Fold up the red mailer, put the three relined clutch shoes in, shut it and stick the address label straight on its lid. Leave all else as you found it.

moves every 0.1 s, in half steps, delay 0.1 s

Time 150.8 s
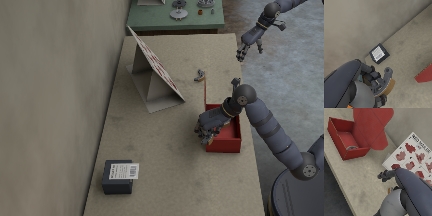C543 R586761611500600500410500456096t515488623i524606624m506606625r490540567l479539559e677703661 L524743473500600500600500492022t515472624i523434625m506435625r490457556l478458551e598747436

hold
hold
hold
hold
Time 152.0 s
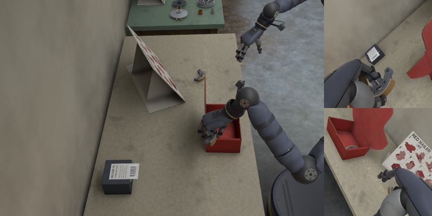C543 R586761611500600500410500457096t515488623i524606624m506606625r490540567l479539559e677703661 L530747474500600500599500484022t514472624i523434625m506435625r490457556l478458551e602752434

L594562520500538500500
L597564521502538499500
L597564521502538499500
L596566519499538498500
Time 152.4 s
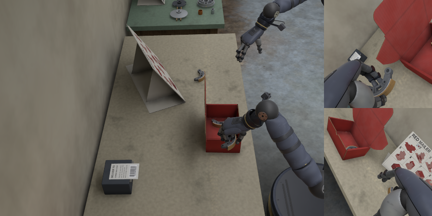C543 R586761611500600500410500457096t515488623i524606624m506606625r490540567l479539559e677703661 L549761478499600500591501458022t514472624i523434625m506435625r490457556l478458551e617763426

L594564520499538498500
L593562522502538499500
L592558525502538499500
L582542538499538498500
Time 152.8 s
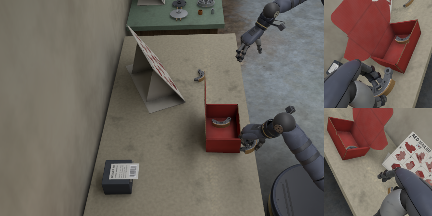C543 R586761611500600500410500457096t515488623i524606624m506606625r490540567l479539559e677703661 L570775483499600500576500434022t514472624i523434625m506435625r490457556l478458551e635769419

L569522557500538500500
L553498580502538499500e478518538
L540480596501536497500
L531470604499536498500
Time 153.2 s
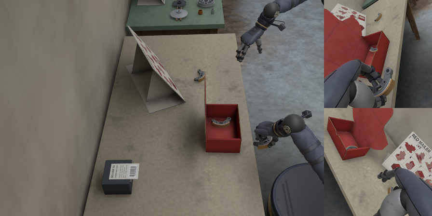C543 R586760611500600500410500457096t515488623i524606624m506606625r490540567l479539559e677703661 L585780495499600500554500416022t514472624i523434625m506435625r490457556l478458551e639772420

L524470603500536500500
L500474590500534500500
L471478574500528500500
L435486555502522499500
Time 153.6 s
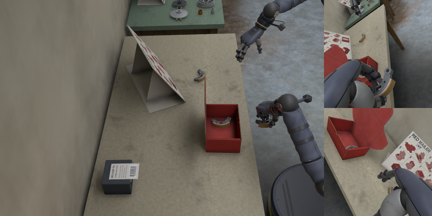C543 R586761611500600500410500457096t515488623i524606624m506606625r490540567l479539559e677702661 L589775516500600499530499405022t514472624i523434625m506435625r490457556l478458551e623773436

L406494539502518499500e443476549
L389496531503516501500e445470548
L386496528503514501500
L388496528501514502500
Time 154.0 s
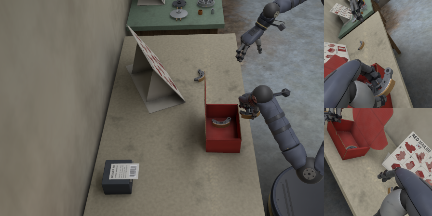C543 R586761611500600500410500457096t515488623i524606624m506606625r490540567l479539559e677702661 L571773526500600500516500401022t514472624i523434625m506435625r490457556l478458551e610767448

L394502527501514502500
L409516522501512502500e455452531
L430534515501508502500e469464518
L459556507e491492510
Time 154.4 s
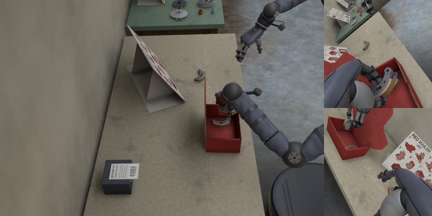C543 R586761611500600500410500457096t515488623i524606624m506606625r490540567l479539559e677702661 L549774532500600500505500400022t514472624i523434625m506435625r490457556l478458551e598757457

L483574501
L496584500
L500582500500500500500
L500574500
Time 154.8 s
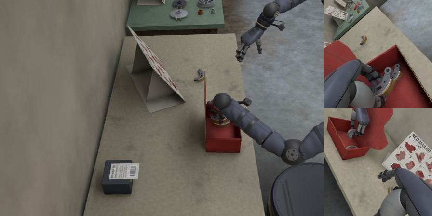C543 R586761611500600500410500457096t515488623i524606624m506606625r490540567l479539559e677702661 L543789533500600500504500400022t514472624i523434625m506435625r490457556l478458551e599758459

L499562498
L501546497
L502532499
L502522499
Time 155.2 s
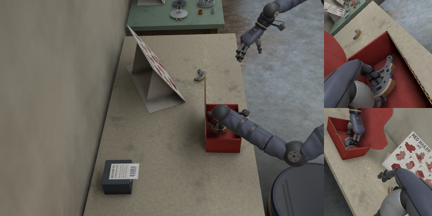C543 R586761611500600500410500457096t515488623i524606624m506606625r490540567l479539559e677702661 L543803533500600500504500400022t514472624i523435625m506435625r490457556l478458551e602762460

L502516499t504472490i500512497
L500510500
Lm500511496
hold
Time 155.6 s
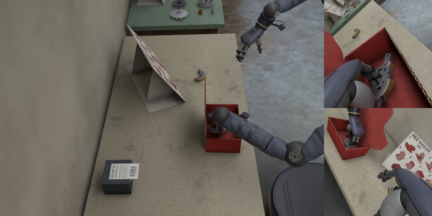C543 R586761611500600500410500457096t515488623i524606624m506606625r490540567l479539559e677702661 L543805533500600501504501400023t515474625i524436625m506436624r490457556l478458551e602763461

hold
L500500500500500500500
hold
hold
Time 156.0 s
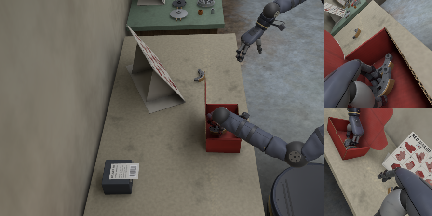C543 R586761611500600500410500457096t515488623i524606624m506606625r490540567l479539559e677703661 L543805533500600501504501400023t515473625i524436625m507436625r490457556l478458551e602763461

hold
L500498500500500500500
hold
L500500500
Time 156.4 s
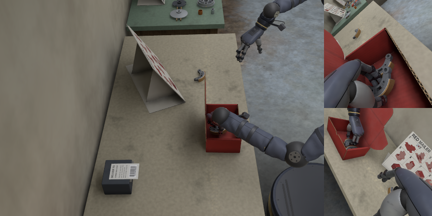C543 R586761611500600500410500457096t515488623i524606624m506606625r490540567l479539559e677703661 L543805533500600502504502400023t515473625i524436625m507436625r490457556l478458551e602763461

hold
L500498500500500500500
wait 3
R490506507500506500500t500503501i500494501m500497500 Lt502476492i499509497m499510496
R473514514500514500500t500511501i500484501m500488500 L500500500t501491498i500503499m499504499
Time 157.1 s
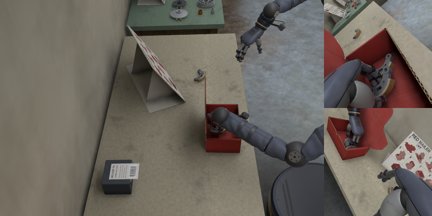C543 R586761611500600500410500457096t515488623i524606624m506606625r490540567l479539559e677702661 L543805533501600502504502400023t515473625i524435625m507436625r490457556l478458551e602763461

R452526525500524500500t500512501i500485501m500488500 Lt500501500i500499500m500499500
R435534535500532500500t500512500i500488500m500488500 Lt500502500i500498500m500498500
R421542544500540500500t500511500i500488500m500488500 L500498500498500501500t500503500i500497500m500497500
R415544546501544502500t500513500i500488500m500488500 L502492499496500502500t500503500i500496500m500496500
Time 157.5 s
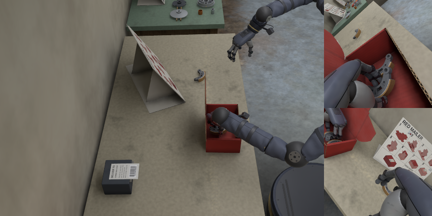C543 R575767617501600499403500475072t515502624i524587625m506592625r490540567l479539559e670711661 L543805533500600502504502400028t515476625i524433625m507434625r490457556l478458551e602763461

R412544548503546501500t500512500i500495500m500488500 L502470499i500496500m500496500r500500503l500500502
R412544548503548501500t500504500i500497500m500495500 L502446499i500498500r500501504l501502505
R412546548503548501500t500503500m500496500 L502420499t500500499r500502507l501503504
R414546547503546501500t500501500m500499500 L504408498r500501504l501502504
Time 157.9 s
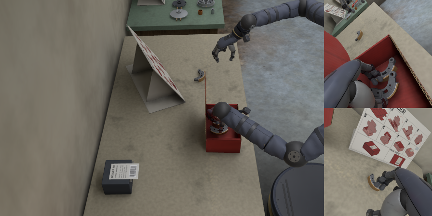C543 R556777628501600499400501510050t515514625i524578625m506579625r490540567l479539559e657727657 L543797533499600500504500400034t515478625i524429625m507429625r490458559l478460555e601761460

R417542545501542502500t500506499i500497499m500496499r500500498l500501499 L521414497t500499500m499500500r500500503l500500503
R426538539501538502500t500501500i500499500m500499500r500500499l500501500 L541434495r500500502l500500503
R445528529503530501500t500505500i500497500m500497500r500500499 L562466488499498498500
R464516518503518501500t500499500i500501500m500501500r500500501l500500501 L572492475499492498500r500500502
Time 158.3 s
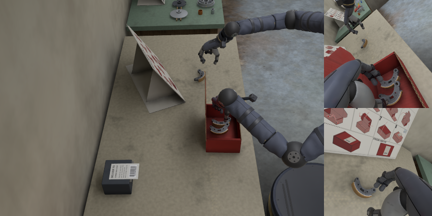C543 R539786636501600499408501539045t515517624i524576625m506577625r490540565l479539559e642739649 L549780532499600500504500400033t515478624i524429625m506429625r490459564l478461558e599758457

R484506509503508501500t500499500i500501500 L563500448500480500500r500501501
L542496422500470500500r500501501
R500498500 L520490402501460497500r500501501
L506486390501454497500
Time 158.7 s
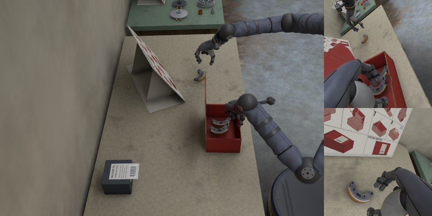C543 R536787638500600500410500544045t515517624i524577625m506577625r490540566l479539560e637741646 L561779520499600500521500402033t515477625i524429625m506429625r490460565l478461559e608764444

L501484384500452500500
L501482384500454500500
L507480386499458498500
L514476387499462498500e558484429
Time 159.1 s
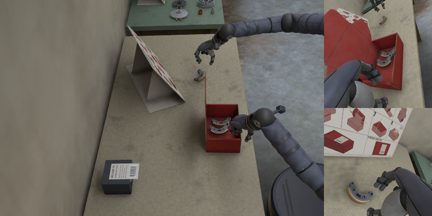C543 R536787638500600500410500544046t515517624i524577625m506578625r490540566l479539560e637741646 L561776495499600501553501415033t515477625i524429625m506429625r490460566l479461559e620764425

Re500494504 L521472388497468499500e563478429
L528468389497472499500e564468428
L531466392500476500500e570462430
L535466395500478500500e576456434
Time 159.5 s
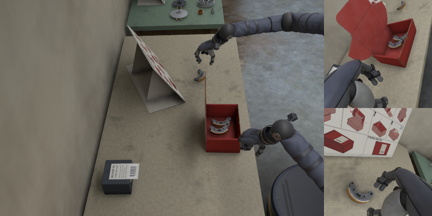C543 R536787638500600500410500544046t515517624i524577625m506578625r490540566l479539560e637740646 L566769471500600500572500430033t515477625i524429625m506429625r490460566l479461559e633759409

L533466400499480498500e572458446
L530468408499482498500e566468460
L521478429499486498500
L515486454499490498500
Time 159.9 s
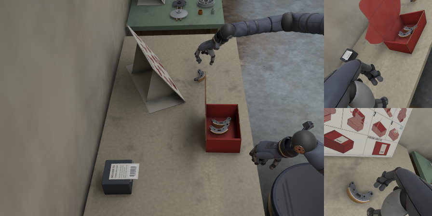C543 R536787638500600500410500544046t515517624i524577625m506578625r490540566l479539560e637740646 L573762450499600500581501441033t515477625i524429625m506429625r490460566l479461559e649751398

L506492478
hold
L500500500
hold
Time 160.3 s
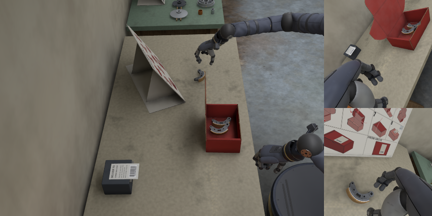C543 R536787638500600500410500544046t515517624i524577625m506578625r490540566l479539560e637740646 L574761446500600500583500444033t515477625i524429625m506429625r490460566l479461559e653750396

R499502498
R495514493500502500500
R489532490
R483550486
R480560485
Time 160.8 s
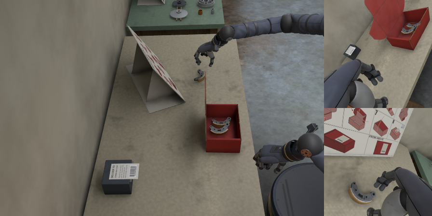C543 R535790637500600500410500544046t515517624i524577625m506578625r490540566l479539560e636742645 L575761446500600500583500444033t515477625i524429625m506429625r490460566l479461559e653750396

R486562489
R495556493
R499542498
R500530500
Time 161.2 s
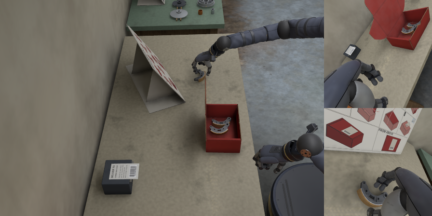C543 R532803635501600500410500544046t515517624i524577625m506578625r490540566l479539560e633747640 L574761446500600500583500444033t515477625i524429625m506429625r490460566l479461559e653750396

R500516500
R502506499
hold
hold
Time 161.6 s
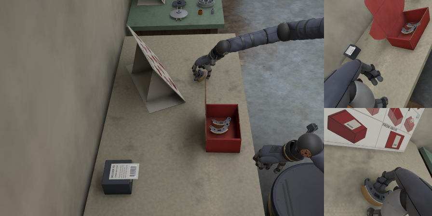C543 R532807635500600500410500544046t515517624i524577625m506578625r490540566l479539560e633749639 L574761446500600500583500444033t515477625i524429625m506429625r490460566l479461559e653750396

hold
hold
Rt500505500i500495500m500496500
hold
Rt500505500i500495500m500496500
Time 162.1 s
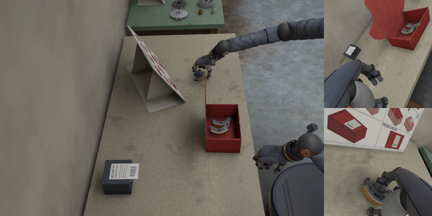C543 R532807635500600500410500544041t515519624i524574625m506575625r490540566l479539560e633749639 L574761446500600500583500444033t515477625i524429625m506429625r490460566l479461559e653750396

Rt500504500i500495500m500496500
Rt500504500i500495500m500496500
Rt500504500i500495500m500496500
Rt500504500i500501500m500496500
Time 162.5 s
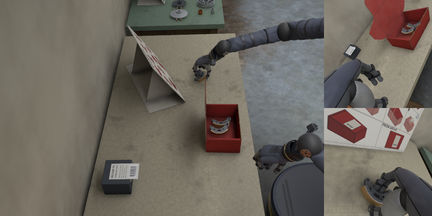C543 R532807635500600500410500544030t515524624i524568625m506570625r490540566l479539560e633749639 L574761446500600500583500444033t515477625i524429625m506429625r490460566l479461559e653750396

Rt500504500m500496500
Rt500499500m500495500
Rt500507498i499495499m500497499r500500499l500500499
Rt501513497i499491499m500496498r500500497l500500497
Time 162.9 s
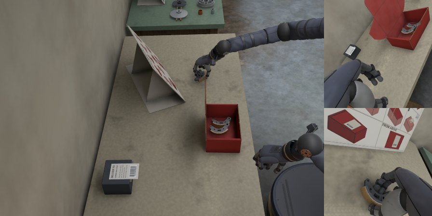C543 R532807635500600500410500544028t515525625i524570625m506567625r490540566l479539560e633749639 L575761446500600500583500444033t515477625i524429625m506429625r490460566l479461559e653750396

Rt501514496l501500497
Rt501515496i500493498m500495498r500500497
Rt502517495i499491497m499493497r500500497l501501498
Rt502517495m499492497r500500497l501500498
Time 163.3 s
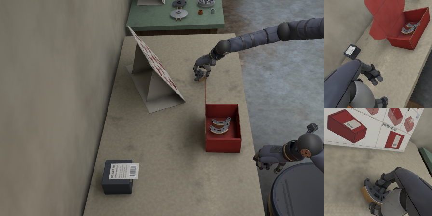C543 R532807635500600500410500544024t515528624i524567625m507567625r490540563l479539557e633749639 L575761446500600500583500444033t515477625i524429625m506429625r490460566l479461559e653750396

Rt502518495i499490498m499491497r500500497l500500498
Rr500500497l500500498
hold
Rt502519494i499490497r500501497l500501498
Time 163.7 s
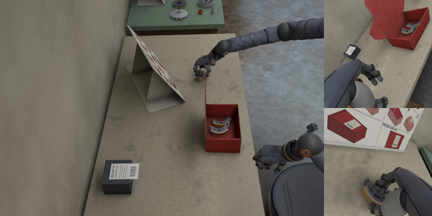C543 R532807635500600500410500544023t515528624i523566625m506566625r490540559l479540554e633749639 L575761446500600500583500444033t515477625i524429625m506429625r490460566l479461559e653750396

hold
R500494500
R500488500r499501499l500501499
R498470501
R500450500
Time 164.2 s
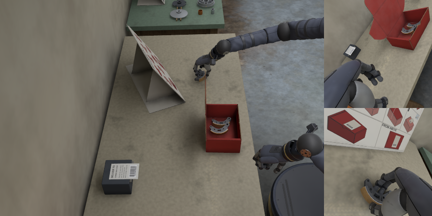C543 R532806635500600500410500544023t515528624i523566625m506566625r490541557l478541552e633749639 L574761446500600500583500444033t515477625i524429625m506429625r490460566l479461559e653750396

R500430500t503522493i499489497m500491496r500502499
R502414499t503524492i499488496m499489496e497466519
R500416500t503527490i498486495m499488495e496466517
R500436500e496474511
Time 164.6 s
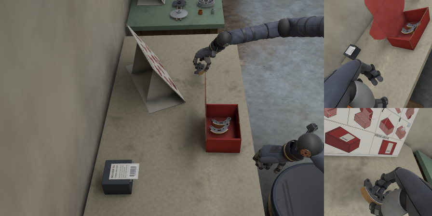C543 R532793635500600500410500544023t515528624i524566625m507566625r490543556l478542551e633744642 L574761446500600500583500444033t515477625i524429625m506429625r490460566l479461559e653750396

R500462500i499486496
R500482500
hold
hold
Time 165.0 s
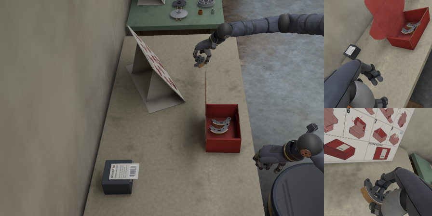C543 R532783635500600500410500544023t515529624i524566625m506566625r490543556l478542551e632740643 L574761446500600500583500444033t515477625i524429625m506429625r490460566l479461559e653750396

R502488504499492503500
R504476509499482503500
R506458515497466503500
R510446513496454506500
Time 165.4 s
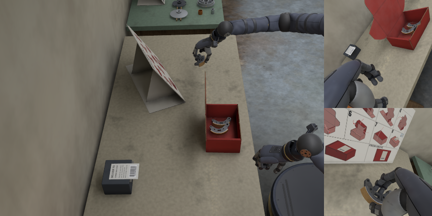C543 R532781636499600500408499539023t515529624i524566625m506566625r490543556l478542551e634739645 L574761446500600500583500444033t515477625i524429625m506429625r490460566l479461559e653750396

R518448496496452506500
R524460470498456505500
R534480437497462503500
R540492412497468503500
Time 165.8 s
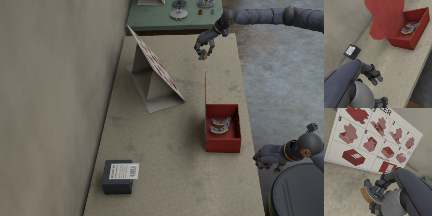C543 R535771634496600497400496506023t515529624i524566625m506566625r490543556l478542551e640734650 L575761447500600500583500444033t515477625i524429625m506429625r490460566l479461559e653750396

R544502397497472503500
R545504393499474503500
R544506391498474501500t504526490
R544506391496474502500
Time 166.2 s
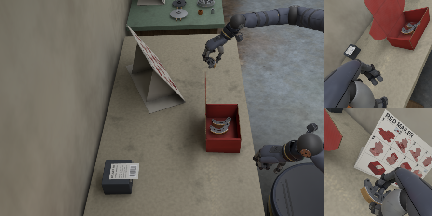C543 R544771614494600495401493484023t515529624i524566625m506566625r490543556l478542551e644735651 L575761446500600500583500444033t515477625i524429625m506429625r490460566l479461559e653750396

R544504391497472503500e498510495
R546504392497472503500e492512492
R545504393497474503500e485518487
R545506393498474501500
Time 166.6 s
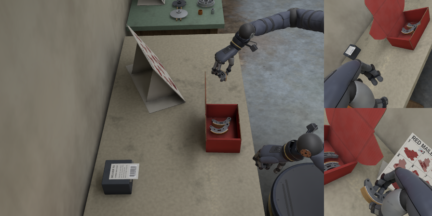C543 R554772590493599492407491465023t515529624i524566625m506566625r490543556l478542551e644738650 L574761446500600500583500444033t515477625i524429625m506429625r490460566l479461559e653750396

R544504391499474503500
R544504391497472503500
R545504393497472503500
R545504393497472503500
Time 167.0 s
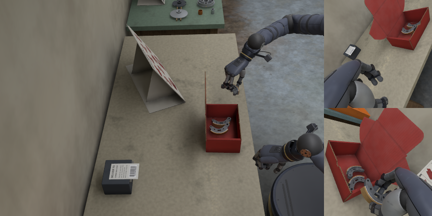C543 R563774567493599490416489447023t515529624i524566625m506566625r490543556l478542551e638744645 L574761446500600500583500444033t515477625i524429625m506429625r490460566l479461559e653750396

R545504393496474502500
R543504394498474501500
R529502402499470503500
R509500415498466505500
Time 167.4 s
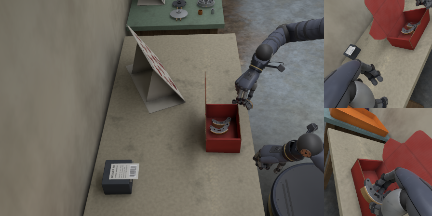C543 R573775544494599487428486432023t515529624i524566625m506566625r490543556l478542551e630751635 L574761446500600500583500444033t515477625i524429625m506429625r490460566l479461559e653750396

R470498441496460506500
R433496466495452504500
R402494486495446504500
R391494496496446506500
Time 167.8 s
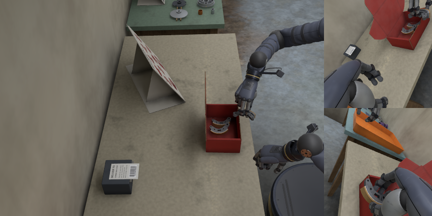C543 R568775530495599484452483414023t515529624i524566625m506566625r490543556l478542551e620751626 L575761446500600500583500444033t515477625i524429625m506429625r490460566l479461559e653750396

R404506494496454506500
R428524490496464506500
R458550488498480505500
R481568487499492503500
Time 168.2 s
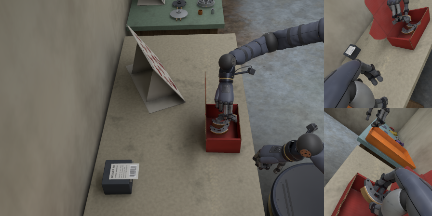C543 R548777527498598480485480403023t515529624i524566625m506566625r490543556l478542551e608747613 L574761446500600500583500444033t515477625i524429625m506429625r490460566l479461559e653750396

R495580485
R497582484
R498572486501500502500
R501560488
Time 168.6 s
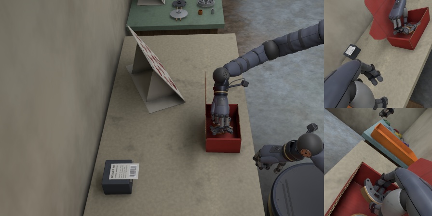C543 R545793524498598479488479403023t515529624i524566625m506566625r490543556l478542551e608753606 L574761446500600500583500444033t515477625i524429625m506429625r490460566l479461559e653750396

R500544491
R499532494
R500520496
R501512497
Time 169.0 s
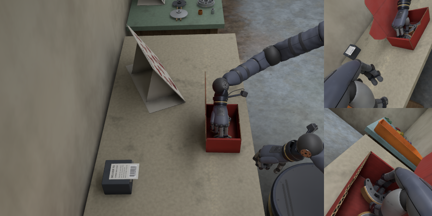C543 R545804522498598480489479403023t515529624i524566625m506566625r490543556l478542551e610757601 L574761446500600500583500444033t515477625i524429625m506429625r490460566l479461559e653750396

R500504500t504525491i498485495
hold
hold
hold
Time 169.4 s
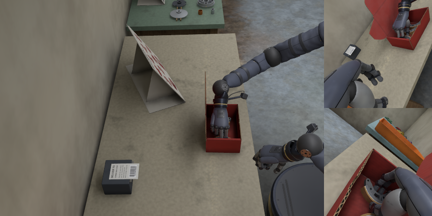C543 R545806522498598480489480403023t516529624i523566625m506566625r490543556l478542551e610758601 L574761446500600500583500444033t515477625i524429625m506429625r490460566l479461559e653750396

hold
hold
Lt500501500i499498501
Lt500508501i499489502m500494501r500501505l500500501
Lt500520501i498481502m500483502r499498527l501503515
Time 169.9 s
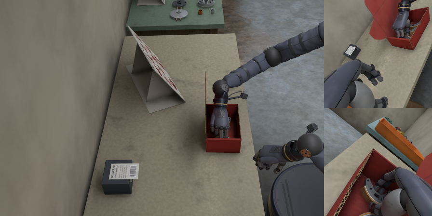C543 R545806522498598480489480403023t516529624i523566625m506566625r490543556l478542551e610758601 L574761446500600500583500444034t515478625i524429625m506429625r490460566l479461559e653750396

Lt500529499i498472499m499472501r496472550l499491538
Lt500526498i498476497m498477501r496439547l494458546
Lm498482498r498441525l492436526
Lr501468505
